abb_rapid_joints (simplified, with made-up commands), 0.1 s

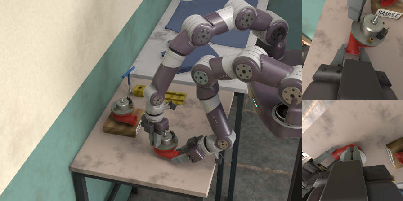R joints -21 59 28 63 0 29 -29, 493 -20 80, 1 1 -100, 77 -64 0, 9. L joints -34 79 26 101 10 -77 5, 407 3 27, 74 -29 -61, -37 -93 0, 46. Torso joints 841. Base. Camera 506 1338 1269, 0 -81 -59, -100 2 -3
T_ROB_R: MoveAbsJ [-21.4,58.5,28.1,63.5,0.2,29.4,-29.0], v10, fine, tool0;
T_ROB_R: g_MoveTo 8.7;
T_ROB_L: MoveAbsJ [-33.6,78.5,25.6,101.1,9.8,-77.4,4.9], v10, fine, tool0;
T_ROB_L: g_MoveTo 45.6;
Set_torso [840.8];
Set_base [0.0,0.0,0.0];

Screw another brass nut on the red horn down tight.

T_ROB_R: MoveAbsJ [-20.7,58.8,27.9,63.2,-0.1,29.6,1.3], v40, fine, tool0;
T_ROB_R: g_MoveTo 0.3;
T_ROB_L: MoveAbsJ [-33.6,78.6,25.6,101.0,9.7,-77.5,5.0], v10, fine, tool0;
T_ROB_L: g_MoveTo 38.0;
Set_base [-0.1,-0.1,0.0];
